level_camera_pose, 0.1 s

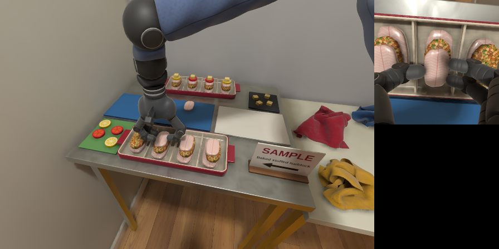R -87 427 408, 1 100 0, -98 1 20, 33, tips 0 -29 159, 15 27 160, -15 27 161. Base. Head -2 41. Camera 475, 0 66 75, 100 0 0
R478607352501600500402501520033t500500500i500500500m500500500 B500500500 E500500

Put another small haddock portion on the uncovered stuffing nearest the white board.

R478607352501600500402501520039t500497500i500504500m500504500
